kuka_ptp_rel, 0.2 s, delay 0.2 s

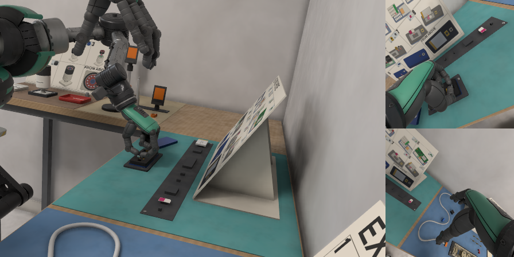R joints 117 55 -66 112 -98 100 -127, 480 -188 308, 0 0 -100, 100 0 0, 96, tips 15 -12 123, 21 106 124, 4 106 125, -13 107 122, -28 104 102. L joints 122 50 -121 130 52 -63 88, 465 112 24, 0 -1 -100, -100 8 0, 0, tips 17 -35 106, 19 -54 108, 7 -44 64, -10 -43 57, -22 -42 52. Torso joints 207. Base. Camera 666 -713 359, -9 96 -27, 98 13 14

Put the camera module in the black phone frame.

R: PTP_REL {A1 -0.04, A2 0.02, A3 -0.01, A4 -0.05, A5 -0.02, A6 -0.04, A7 -0.06}
L: PTP_REL {A1 -0.20, A2 -0.09, A3 -0.06, A4 -0.21, A5 -0.18, A6 0.13, A7 0.01}
L: GRIP(0.6)
